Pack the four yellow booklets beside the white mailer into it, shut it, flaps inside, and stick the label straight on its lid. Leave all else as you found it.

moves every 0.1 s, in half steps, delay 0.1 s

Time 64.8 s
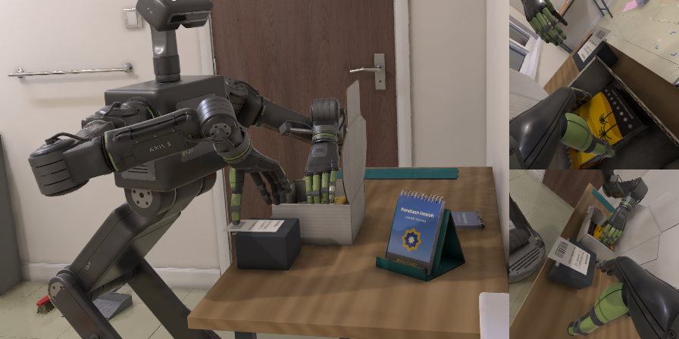C514 R494607584509599495548500588096t536494624i522617619m504617622r488614618l472610598e409574563 L532625656511599497534500594096t522502626i522390622m503392625r487393621l472390598e547607747

Rt498585455i503516485m500524485r496524484l491508492
Rm500515488r498514489l492509490
Rt479525486i501501499m500508492r498509491
Rt489508496i501501498
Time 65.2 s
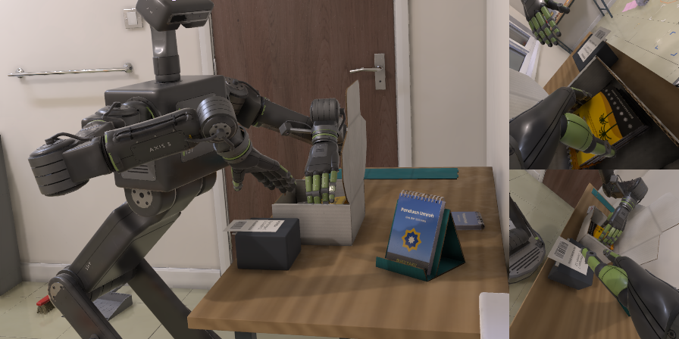C514 R494607584509599495548500588036t568595579i526643598m504650606r483641602l462619589e409574563 L532625656511599496534500594096t522502626i522390622m503392625r487393621l472390598e547607747

Rt494504499 Lt498483502i501504502m501502500r501500500
Ri500501499r500501499 Lt499494501i500501501m500501500r501500500
Ri500500499 Lt500501500i500499500m500499500r500499500l500499499
Rt501500500 Lt500504499i500498498m499498498r499498499l500497498
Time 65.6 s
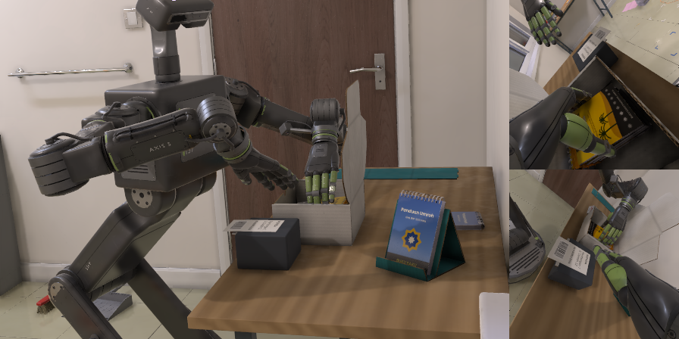C514 R494607584509599495548500588029t556604575i527642599m504654602r482645598l460623585e409574563 L532625656511599496534500594096t522501626i522389622m503390625r487391621l472390598e547607747

Rt500500499i500501498 L499494503t500505499i500496497m500496497r499496498l500495496
L499474503t497514494i500492495m500495496r500495497l500497497
Rt499500500 L499450503t495513495i500492495m501499499r501498499l500501501
Rt498501501 L499424503497498499500t495509496i500498499l500504503
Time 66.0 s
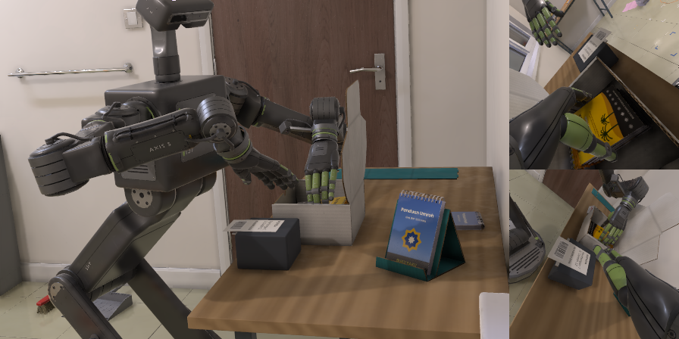C514 R494607584509599495548500588030t557603574i527643597m504654602r482645597l460623585e409574563 L532622656511599496534500594096t520513623i521386621m503386621r487387618l472386595e549604746

Rt500500501 L497404506493494500500m501502501
Rt499500500 L495394515487486498500t498501499
Rt501500500 L493394523483480498500i500499499
Rt500500499 L492394526478476499500
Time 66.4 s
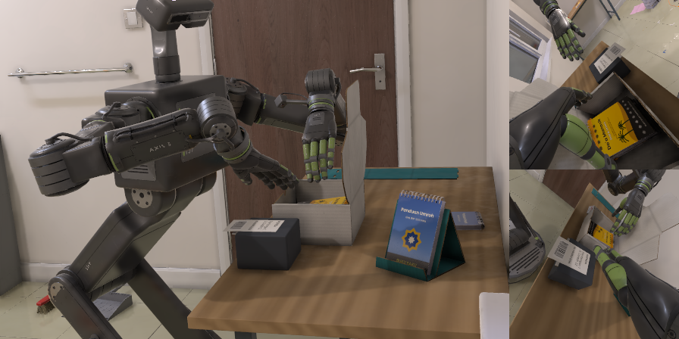C514 R494607584509600495548500588030t556604575i527643597m504654602r482645597l460623585e409574563 L531604657512599492529505596096t516518620i521388621m504388622r488387619l472390598e552597744

L490394527477474500500
L493394527477472500500
L496398525476472498500
Rt500500501 L508404525476474498500
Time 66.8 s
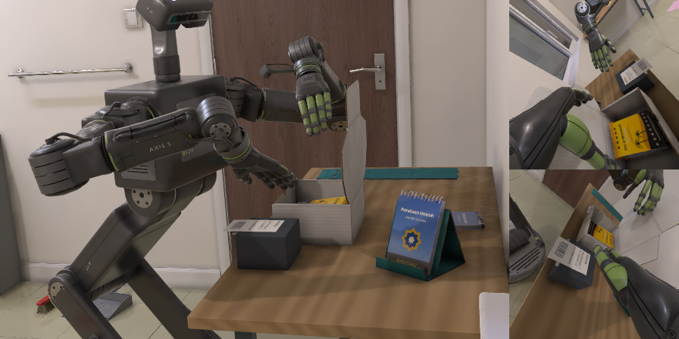C514 R494607584509599495548500588030t556604574i527643597m504654602r482645597l460623585e409574563 L529581662516596478510521597096t516517620i521390623m504388622r488387619l472390598e554587747

L522410526476472498500
L540422525476472498500
L560434523476472498500
L579452521478474499500
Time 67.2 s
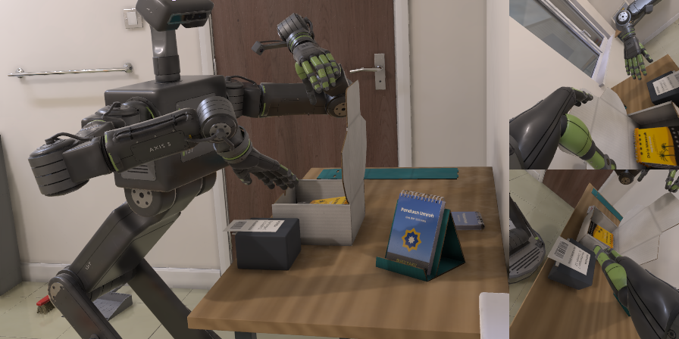C514 R494607584509599495548500588030t556604575i527643597m504654602r482645597l460623585e409574563 L534561666524590464490539592096t516517620i521390623m504388622r488387619l472390598e555578751

Rt501500500 L593468517480476498500
L601484515483480498500
Rt501500500 L605496513483482498500
Rt499500500 L605504509483482498500
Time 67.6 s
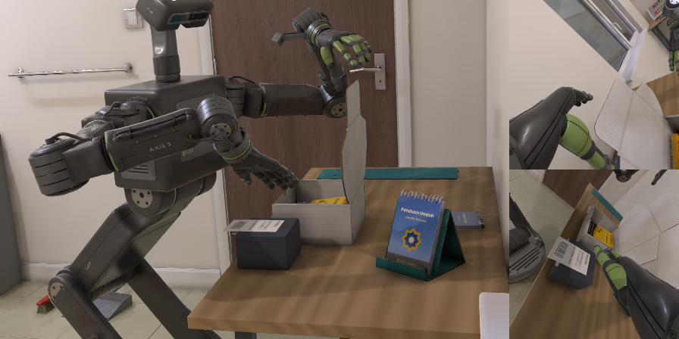C514 R494607584509599495548500588030t557603575i527643597m504654602r482645597l460623585e409574563 L557553670532583455474553580096t516517620i521390623m504388622r488387619l472390598e552583761

L604506507482480497500
Rt499500500 L601508503482480497500
L602510501482478497500
L601512499480476498500
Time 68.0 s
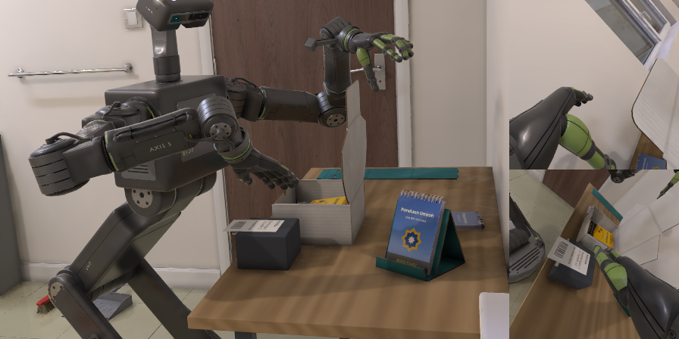C514 R494607584509599495548500588030t556603575i527643597m504654602r482645597l460623585e409574563 L578555671539577450465563570096t516517620i521390623m504388622r488387619l472390598e550589763

L595514496478476499500
L578514494482478497500
L555512496486482496500
L526506497492490498500
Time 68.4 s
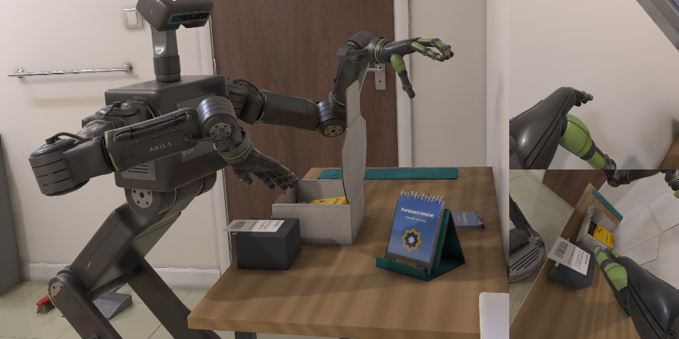C514 R494607584509599495548500588030t555604575i527643597m504654602r482645597l460623585e409574563 L599558670549570447455572553096t516517620i521390623m504388622r488387619l472390598e549595761

hold
L498498501
hold
B499500501
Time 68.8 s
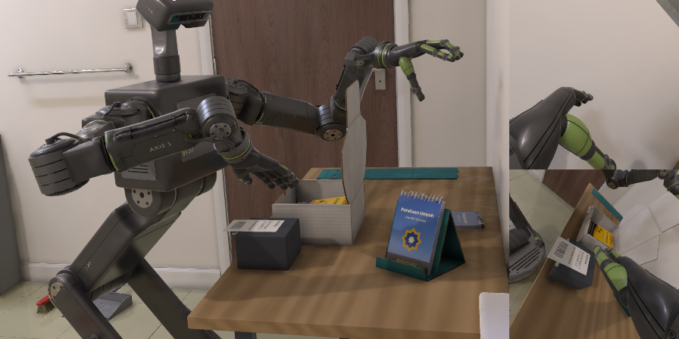C514 R494607584509599495548500588030t555604575i527643597m504654602r482645597l460623585e409574563 L603559670552567447453574548096t516517620i521390623m504388622r488387619l472390598e549597759

B493496507
B481490517
B468483529
B458478539
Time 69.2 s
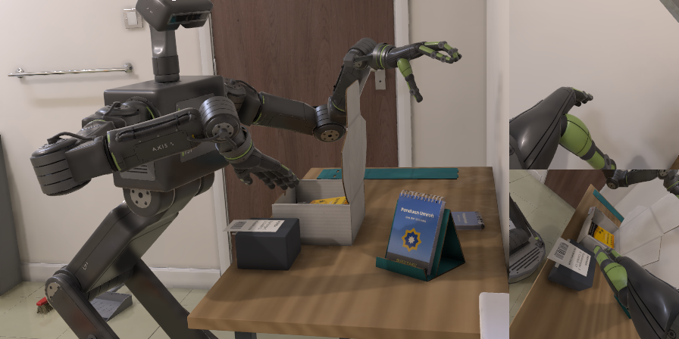C514 R494607586508600495546501589030t555604575i527643597m504654602r482645597l460623585e408574563 L601560673553568449452574547096t516517620i521390623m504388622r488387619l472390598e543597762

B452474545
B448472548
B450473547
B456476542
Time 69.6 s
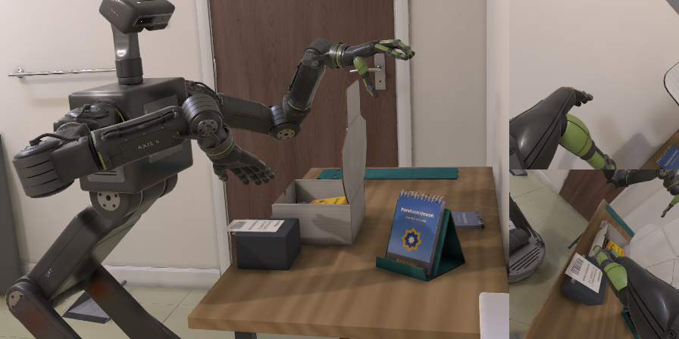C514 R483606595510599496534500594030t555604575i527643597m504654602r482645597l460623585e402573560 L577558696560567456447574541096t516517620i521390623m504388622r488387619l472390598e510597776

B465481534
B476487523
B489494510
hold
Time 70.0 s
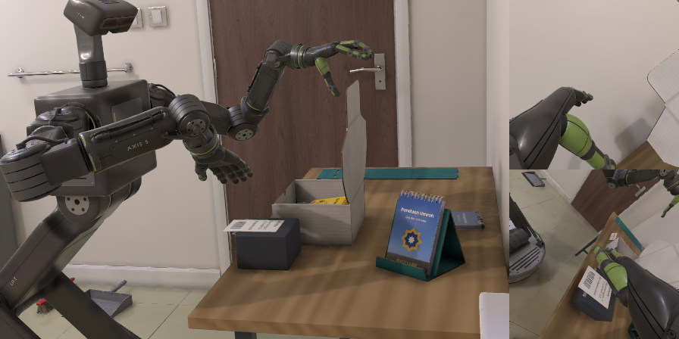C514 R474607600510599497524500597030t556604575i527643597m504654602r482645597l460623585e399574558 L557558710564567462443574535096t516517620i521390623m504388622r488387619l472390598e483597783

hold
hold
hold
hold
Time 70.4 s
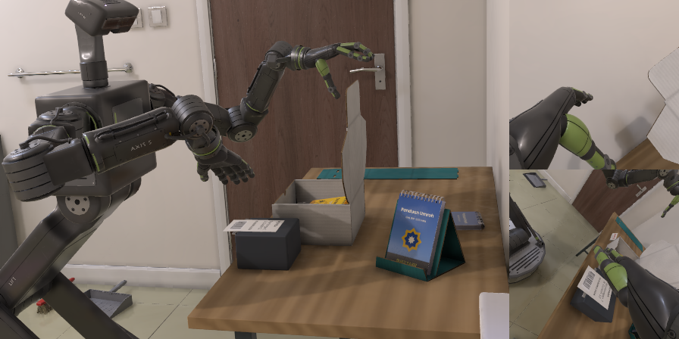C514 R476607600509600497524500597030t556604575i527643597m504654602r482645597l460623585e399574558 L559560710564567462442574535096t516517620i521390623m504388622r488387619l472390598e483597783

hold
hold
hold
hold
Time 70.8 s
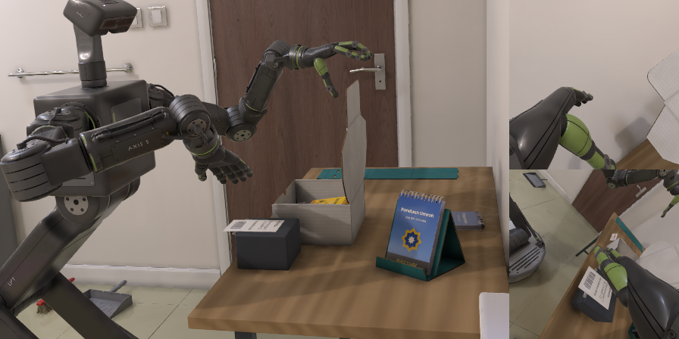C514 R475607600510599497524500597030t556604575i527643597m504654602r482645597l460623585e399574558 L558559710564567463442574535096t516517620i521390623m504388622r488387619l472390598e482597783

R513482514502508496500 L508512493
R527464526507518492500 L520526483
R540450537510526489500 L535542473
R546446543512528488500 L544552465
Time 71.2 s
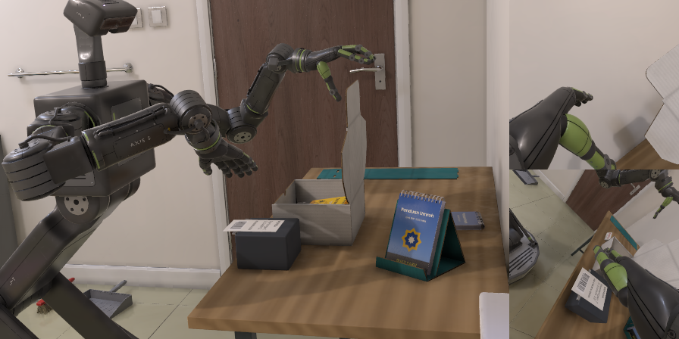C514 R480602603513599500532496595030t556604575i527643597m504654602r482645597l460623585e401573558 L562563708564567462442574535096t516517620i521390623m504388622r488387619l472390598e483600779

R548442544514530487500 L549562460
R548442544513532486500 L550564459
R548444544513532486500 L547560461499498498500
R548444546513530486500 L542554461
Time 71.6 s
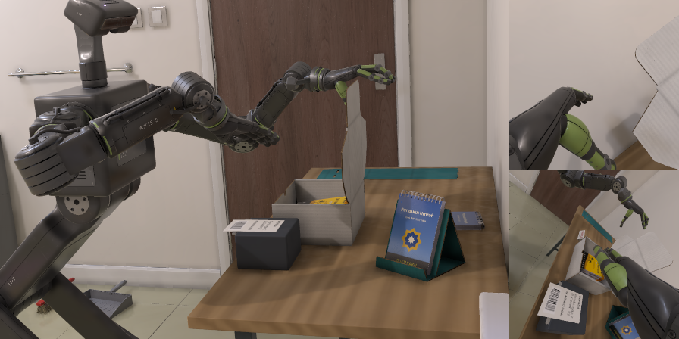C514 R491590613523597504553484584030t556604575i527643597m504654602r482645597l460623585e408570559 L573577699564567463442574535096t516517620i521390623m504388622r488387619l472390598e485606770

R549446545513530486500 L527538463
R548448544513530486500e534476510 L510518469
R547450542513532486500 L499504482
R547452542514532487500
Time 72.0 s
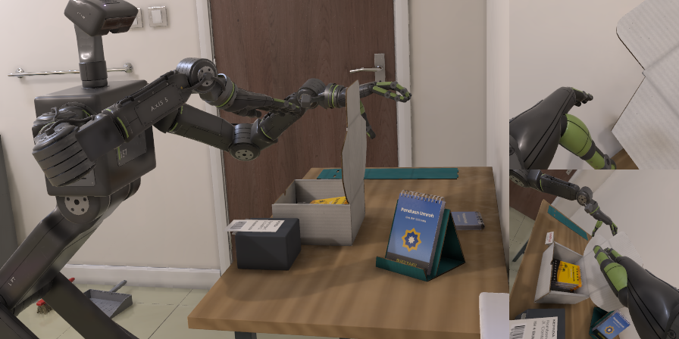C514 R502580621532594507566472570030t556604575i527643597m504654602r482645597l460623585e414567561 L578584692564567463442574534096t516517620i521390623m504388622r488387619l472390598e486608765

R550458542514530487500
R553462539513530486500
R553470536513532486500
R552478534513532486500
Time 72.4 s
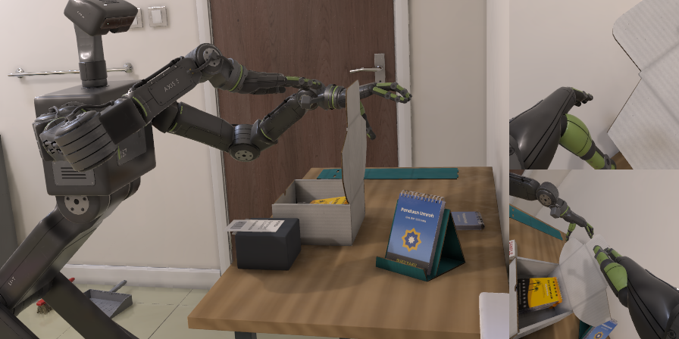C514 R514571630543590507577460549030t556604575i527643597m504654602r482645597l460623585e424563565 L578584691564567463442574534096t516517620i521390623m504388622r488387619l472390598e486608764

R554484533513532486500
R557488534513532486500
R562492538513532486500
R565496541513532486500e566502554
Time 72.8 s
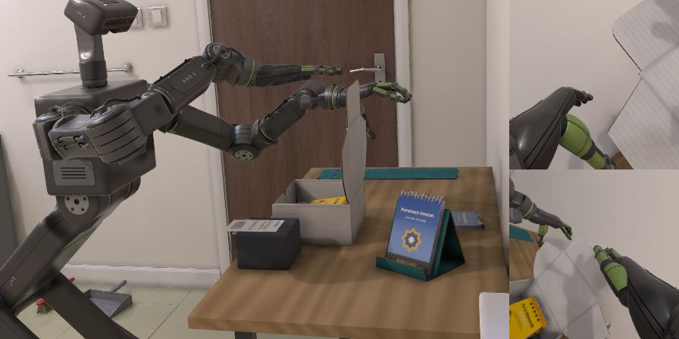C514 R526567637553585503582448525030t556604575i527643597m504654602r482645597l460623585e436562573 L578584691564567463442574534096t516517620i521390623m504388622r488387619l472390598e486608764

R568502541513530486500
R564504539511528487500
R546514527508520491500
R525520515506512494500
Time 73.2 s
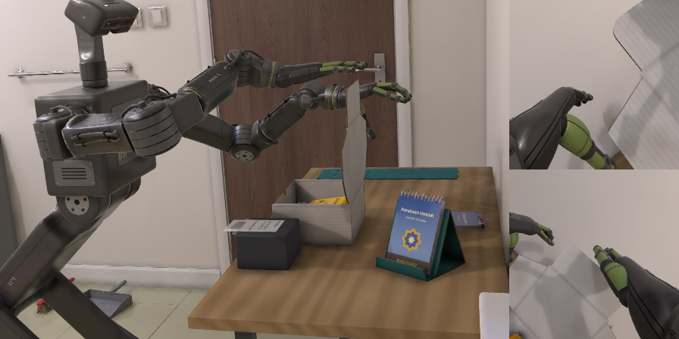C514 R542568646560580498580440501030t556604575i527643597m504654602r482645597l460623585e450563586 L578584692564567463442574534096t516517620i521390623m504388622r488387619l472390598e486609764

R507514505502506496500
hold
hold
hold
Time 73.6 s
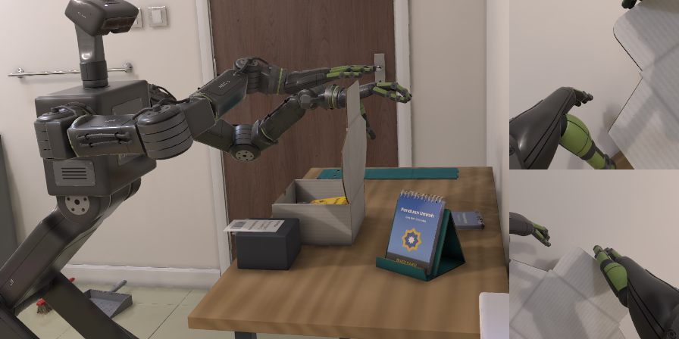C514 R545570648563578496578437495030t556604575i527643597m504654602r482645597l460623585e453566590 L578584692564567463442574534096t516517620i521390623m504388622r488387619l472390598e486609764

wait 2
L496498498
L497498495
R497498499
hold
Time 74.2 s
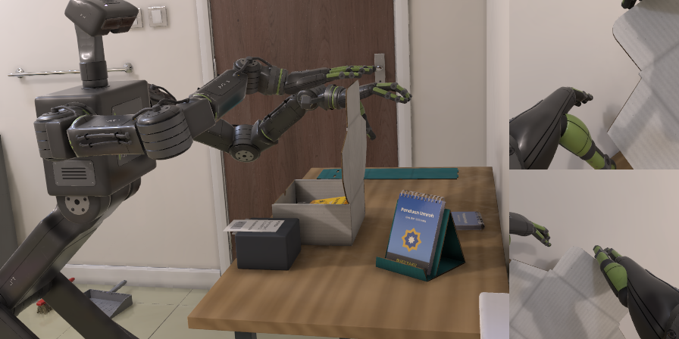C514 R545571648563578496578437495030t556604575i527643597m504654602r482645597l460623585e453566590 L578584691564567463442574534096t516517620i521390623m504388622r488387619l472390598e486609764

hold
R493504500
R487512498500502500500
R480520498
R477522500501502497500
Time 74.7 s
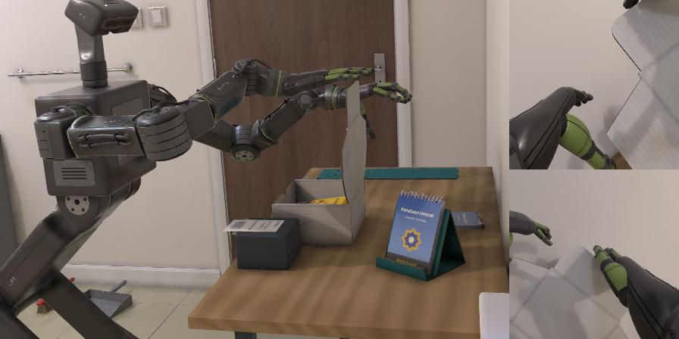C514 R544572648562578496578437495030t556604575i527643597m504654602r482645597l460623585e453567589 L578584691564567463442574534096t516517620i521390623m504388622r488387619l472390598e486609764

R475522501499500494500
R475518505498500489500
R475516508499500487500
R475516508500500484500e493520492 Le501500497
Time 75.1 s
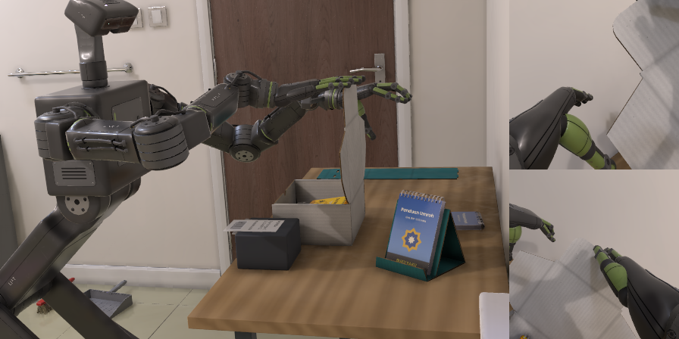C514 R540576649566575495574433495030t556604575i527643597m504654602r482645597l460624583e451571587 L578584691564567463442574534096t516517620i521390623m504388622r488387619l472390598e486609764

R475518508500500484500l501497503
R476520510501500486500l501496504 L497498499
R475524508501500486500l500496505
R475530508500500484500l500497504
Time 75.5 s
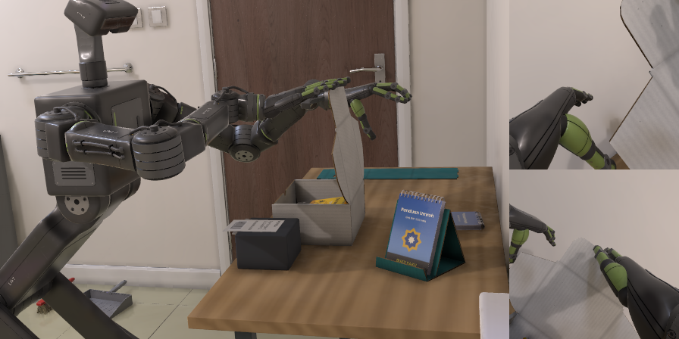C514 R535579651576565494565424496030t556604575i527643597m504654602r482645597l460626581e450576585 L578584691564567463442574534096t516517620i521390623m504388622r488387619l472390598e486609763

R476540510501500481500l500496505
R479550508502500483500m500500499l500495507
R485562506504500486500r500498502l500494508e492548502
R493570504503500489500i500499501m501499501r500497504l499492510e491548505
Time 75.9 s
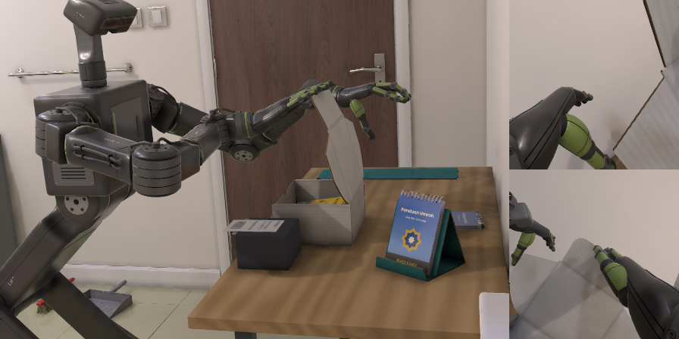C514 R529583653585552493552415498031t556604575i527644596m504654601r482647594l460628578e449585585 L578584691564567463442574534096t516517620i521390623m504388622r488387619l472390598e486609763

R501566502503500489500l499492510e491550508
R504560500503500489500l500491510e491540505
R506556499502498492500r500500499
R507554496l500494506
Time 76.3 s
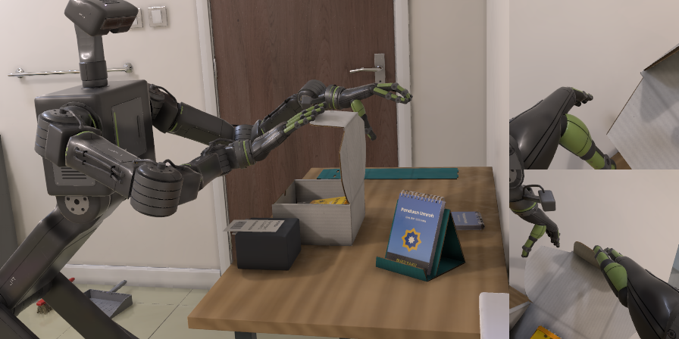C514 R529598653590543493543410497030t556604575i527643597m505654602r482644598l460621587e446596586 L578584691564567463442574534096t516517620i521390623m504388622r488387619l472390598e486609763

R508552491501500502500r500501499l501495504
R509550488502500508500l500498502
R506544487504500514500l500499501
R505534488502500520500l499498502e497496495
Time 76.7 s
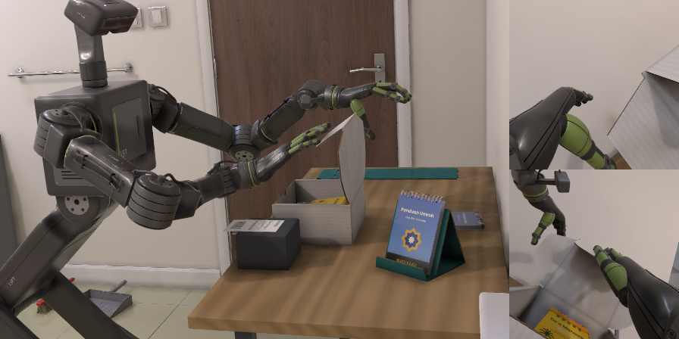C514 R531609652589545493545411497030t556604575i527643597m505653602r482645597l461619589e444600586 L578584691564567463442574534096t516517620i521390623m504388622r488387619l472390598e486609763

R494512494502500515500l499498502e501486495
R482486501502500511500r500499501l499501498
R470456508502500511500m499499501l500505495
R463430512502500511500r499498502l500505495
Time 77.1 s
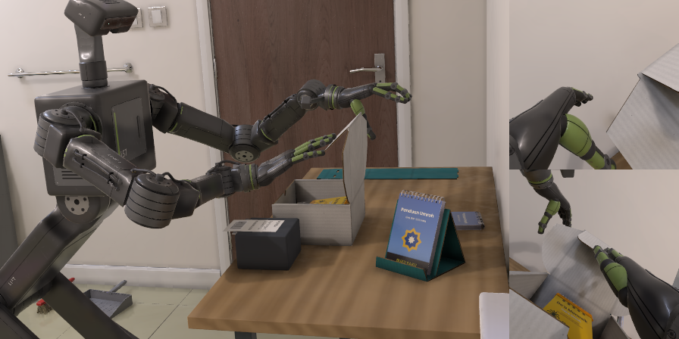C514 R529612651584553494553415497030t556604575i527643597m505654601r483646596l460618591e444598585 L578584691564567463442574534096t516517620i521390623m504388622r488387619l472390598e486609763

R467408510502500511500r500498502e515444494
R477400509500500512500r500498502
R483414507499500510500r500499501
R488440507500500507500r500501500
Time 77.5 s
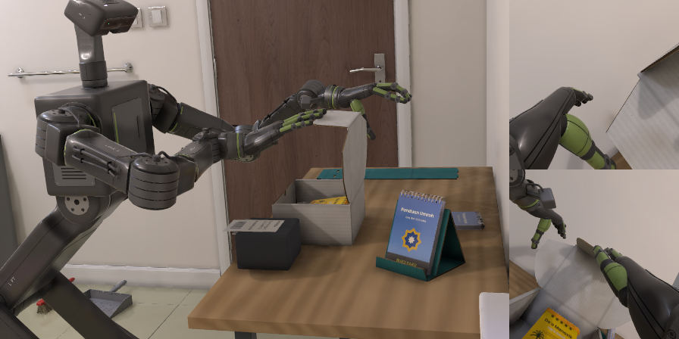C514 R523591654579561494561421496030t556604575i527643597m504653602r482644598l460623586e448585584 L578584691564567463442574534096t516517620i521390623m504388622r488387619l472390598e486609763

R492466502
hold
R499498498
hold
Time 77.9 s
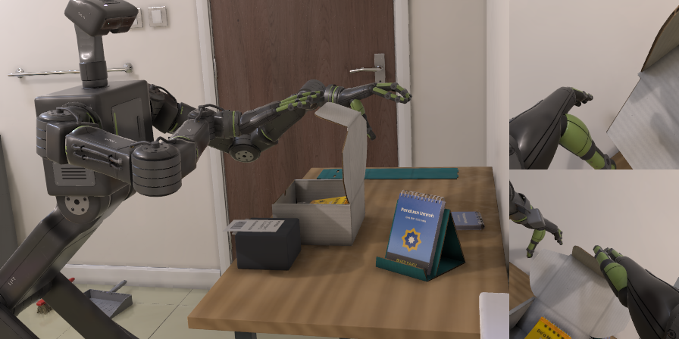C514 R521586654577563494563422496030t556604575i527643597m504653602r482645598l460623586e448583584 L578584691564567463442574534096t516517620i521390623m504388622r488387619l472390598e486609763

Rr500502498
Rt514492503i499498502m500499501
Rt529464517i497494506m500496503r501499500l501500499
Rt522430532i495490508m500486506r503497502l503501499
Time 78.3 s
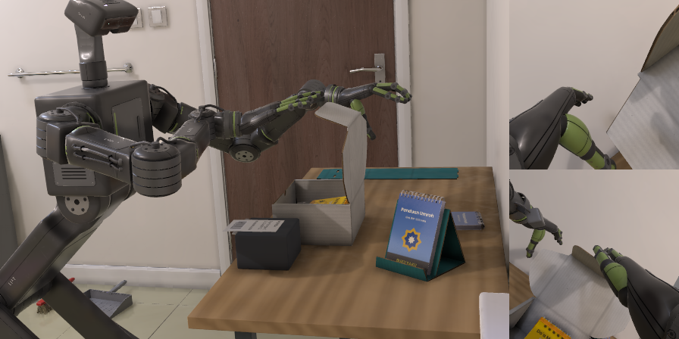C514 R522586654578563494563422496031t559602575i527643597m504653602r482646597l460623586e448583584 L578584691564567463442574534096t516517620i521390623m504388622r488387619l472390598e486609763

Rt488404537i496489507m500481505r504488507l506502498
Rt444400519i497493504m500487501r504490504l508502499
Rt440429501i499497502r503490503l506501499
Rt459463492m500496500r501500497
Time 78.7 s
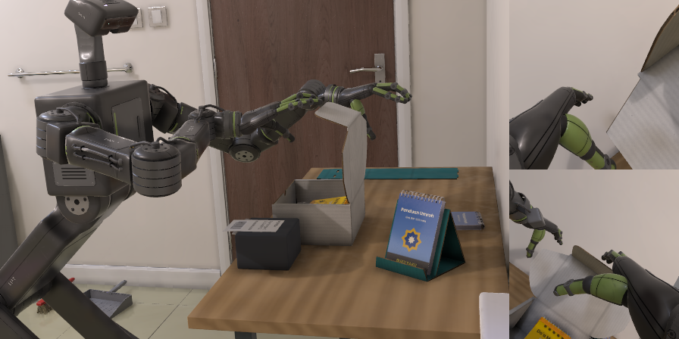C514 R522586654578563494563422496096t560504617i522631606m504634608r486634606l466625584e448583584 L578584691564567463442574534096t516517620i521390623m504388622r488387619l472390598e486609763

Rt481484491r500499499
Rt494493494
R498494497t496501500i500494505m500493505r500491507l502496505
R499482487501500502500t498511508i500488510m500488510r500487510l503491510e492484486
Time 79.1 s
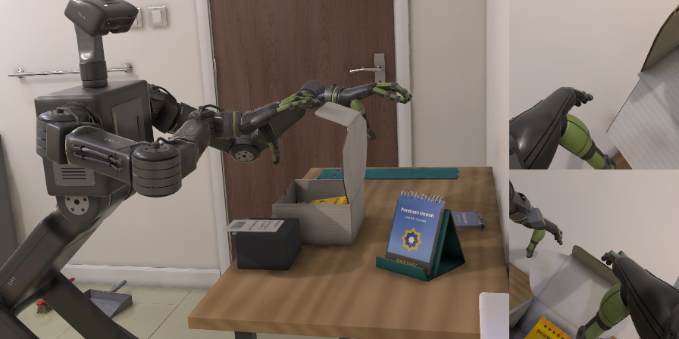C514 R522586654578563494563422496096t517465608i521630607m504630608r487631604l469625584e448583584 L578584691564567463442574534096t516517620i521390623m504388622r488387619l472390598e486609763

R500468472501498502500i500488510m500488510r500487510e481474476
R509464448501496502500t499509507i500487509m500488509r500488508l501491508e462474459
R519468426499496503500t500506504i500493504m500494504r500495503l500496503e449480453
R531482415500496504500i500495503m500495503r500496503l500497503e443488450
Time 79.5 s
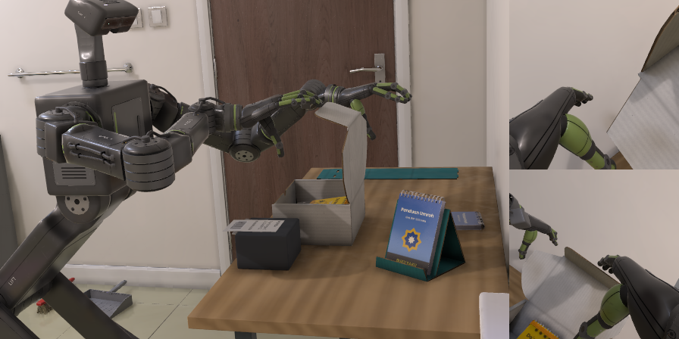C514 R524580646577564496564423497096t515476617i521615619m504615621r488615617l472614595e441577576 L578584691564567463442574534096t516517620i521390623m504388622r488387619l472390598e486608764

R537494413502496503500t500504502l500497503e449490460
R542502413501496502500t500502501e453498467
R542502413t500504501i500494503m500496501r500499500e460500475
R543506415500498500500t500499500i500499500m499500500e467496480
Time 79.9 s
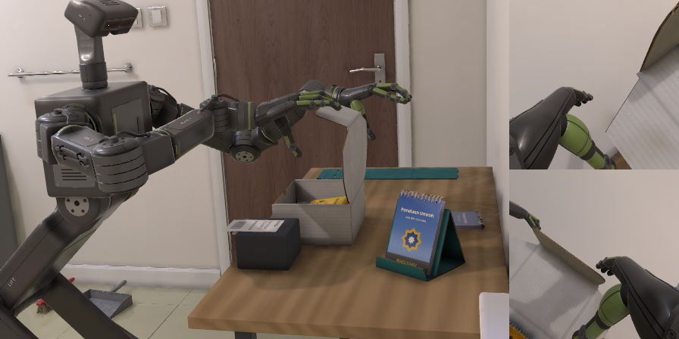C514 R533579627575566498566425499096t515481619i521612621m504612622r488613619l472610598e431576569 L578584691564567463442574534096t516517620i521390623m504388622r488387619l472390598e486608763

R544512417t500501501e480502489
R544510417501500502500e486500492
R545508418m500501500
R544512421
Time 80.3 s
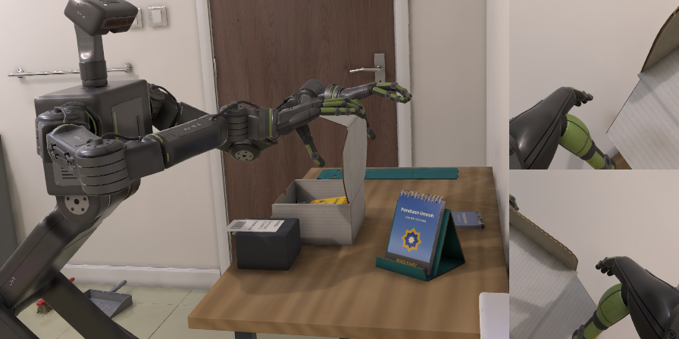C514 R542582610574567499567426499096t515482620i521611621m504612622r488612618l472610599e428576567 L578584691564567463442574534096t516517620i521390623m504388622r488387619l472390598e486609764

R542508429
R531508459
R520502491
R509498504
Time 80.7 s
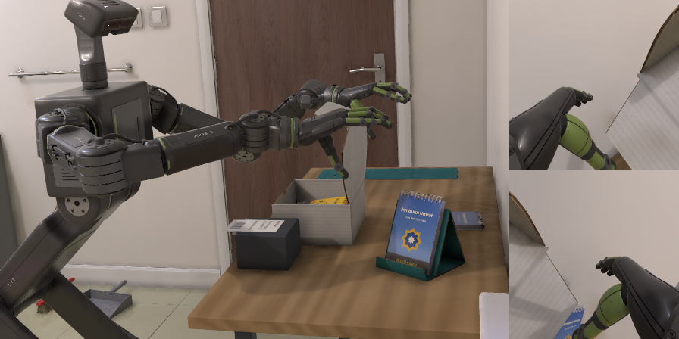C514 R551585596574567499567426499096t515483620i521611621m504612622r488612618l472610599e429576568 L578584691564567463442574534096t516517620i521390623m504388622r488387619l472390598e486609763

hold
hold
hold
hold
hold
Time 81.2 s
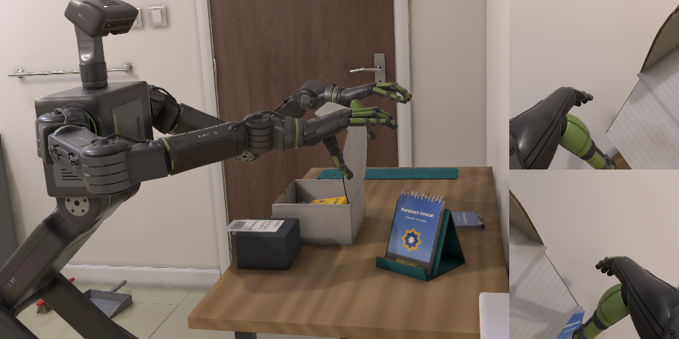C514 R552585596574567499567426499096t515483620i521611621m504612622r488612618l472610599e430576568 L578584691564567463442574534096t516517620i521390623m504388622r488387619l472390598e486609763

R498496504
hold
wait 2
R501498509500498500500 L496496493
R501500518 L495496484
